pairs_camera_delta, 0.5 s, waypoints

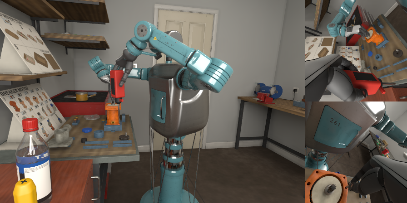R -215 -12 1019, -3 98 19, 94 10 -33, 0, tips 15 39 125, 16 55 126, 7 45 64. L -139 -74 719, -32 95 -5, 62 17 -76, 36, tips 16 -21 124, 22 -72 125, 5 -72 126. Base. Camera 392, 3 -98 -19

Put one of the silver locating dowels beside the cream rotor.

R: position x=-2 y=+2 z=+1 rotation rx=-2.7 ry=+0.7 rz=-4.1 grip=+1 thumb thumb_x=+1 thumb_y=+7 thumb_z=-3 index index_x=+1 index_y=-7 index_z=-2 middle middle_x=+0 middle_y=+0 middle_z=+0 | L: position x=+1 y=-1 z=+0 grip=-15 thumb thumb_x=+2 thumb_y=-27 thumb_z=-8 index index_x=-1 index_y=+18 index_z=-5 middle middle_x=+0 middle_y=+8 middle_z=-2 | base forward=+0 left=+0 turn_left=+0.0
